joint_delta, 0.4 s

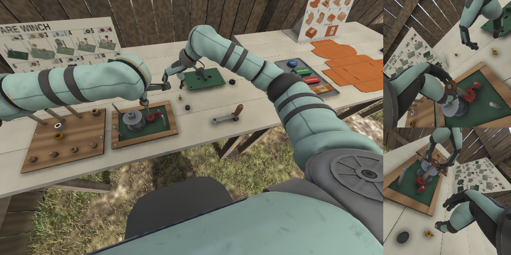R joints 68 45 -46 89 108 -81 3, 547 -83 116, 0 0 -100, 34 94 0, 37, tips 12 14 104, 20 64 105, 5 64 105. L joints 88 40 -70 116 96 -125 145, 475 44 137, 0 0 -100, -98 -21 0, 28, tips 13 -19 104, 20 -59 105, 5 -60 105. Torso joints 240. Base. Camera 130 -21 498, 47 -17 -87, -28 -96 4

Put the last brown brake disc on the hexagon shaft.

R500500500500500500500501t500500500i500500500m500500500 L509454446451518458507486t500493499i500504499m500504499 B500500500
